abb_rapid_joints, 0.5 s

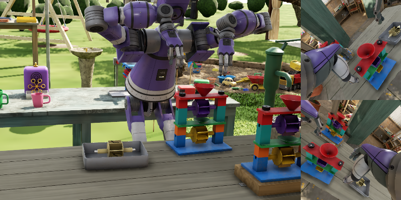R joints 150 46 -92 127 82 -86 80, 454 -99 359, 0 0 -100, 100 2 0, 70, tips 15 4 124, 24 89 126, 6 90 126, -10 40 66. L joints 151 51 -103 122 84 -65 53, 487 104 330, 0 0 -100, -93 38 -1, 70, tips 15 -4 124, 23 -89 126, 6 -89 125, -10 -40 66. Torso joints 383. Base. Camera 2097 -772 665, -91 32 -25, 32 95 4
T_ROB_R: MoveAbsJ [150.3,45.8,-92.2,126.6,82.3,-86.4,80.2], vmax, fine, tool0;
T_ROB_R: g_MoveTo 70.1;
T_ROB_R: Set_thumb [15.0,4.0,124.5];
T_ROB_R: Set_index [23.7,88.6,125.9];
T_ROB_R: Set_middle [6.5,89.6,125.7];
T_ROB_R: Set_ring [-10.0,40.1,65.6];
T_ROB_L: MoveAbsJ [151.2,50.9,-103.0,121.8,83.8,-65.1,52.9], vmax, fine, tool0;
T_ROB_L: g_MoveTo 69.8;
T_ROB_L: Set_thumb [15.4,-4.2,124.3];
T_ROB_L: Set_index [23.4,-88.8,125.6];
T_ROB_L: Set_middle [6.5,-89.2,125.1];
T_ROB_L: Set_ring [-9.8,-39.9,65.8];
Set_torso [382.8];
Set_base [0.0,0.0,0.0];

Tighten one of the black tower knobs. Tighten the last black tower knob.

T_ROB_R: MoveAbsJ [150.6,46.4,-91.2,127.3,83.2,-87.3,80.2], vmax, fine, tool0;
T_ROB_R: g_MoveTo 70.0;
T_ROB_R: Set_thumb [15.1,4.9,124.4];
T_ROB_R: Set_index [23.7,88.2,125.9];
T_ROB_R: Set_middle [6.5,89.8,125.7];
T_ROB_R: Set_ring [-10.1,40.3,65.0];
T_ROB_L: MoveAbsJ [151.3,49.5,-94.6,127.2,82.0,-82.7,75.2], vmax, fine, tool0;
T_ROB_L: g_MoveTo 69.6;
T_ROB_L: Set_thumb [15.5,-4.3,124.3];
T_ROB_L: Set_index [23.4,-89.0,125.6];
T_ROB_L: Set_middle [6.4,-88.9,125.3];
T_ROB_L: Set_ring [-9.8,-39.9,65.9];
Set_base [0.0,-0.1,0.0];
